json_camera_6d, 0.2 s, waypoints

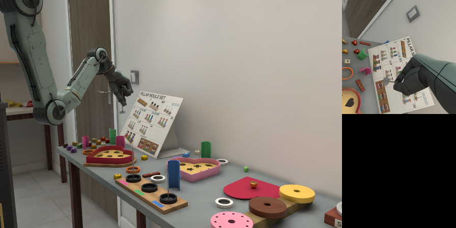R -228 -57 1542, 32 94 5, 35 -17 92, 0, tips 19 46 149, 23 61 150, 8 53 85, -13 49 76. Base. Camera 1262, -1 -98 -17
{"arm": {"position": [-0.228, -0.057, 1.542], "rotation": [-0.878, 0.281, 0.387, 0.352, -0.170, 0.921], "gripper": 0.000, "thumb": [0.019, 0.046, 0.149], "index": [0.023, 0.061, 0.150], "middle": [0.008, 0.053, 0.085], "ring": [-0.013, 0.049, 0.076]}, "base": [0.000, 0.000, 0.000]}

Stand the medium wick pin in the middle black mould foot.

{"arm": {"position": [-0.216, -0.039, 1.492], "rotation": [-0.877, 0.283, 0.389, 0.356, -0.161, 0.920], "gripper": 0.000, "thumb": [0.020, 0.051, 0.148], "index": [0.023, 0.058, 0.149], "middle": [0.008, 0.053, 0.086], "ring": [-0.013, 0.049, 0.075]}, "base": [0.000, 0.000, 0.000]}
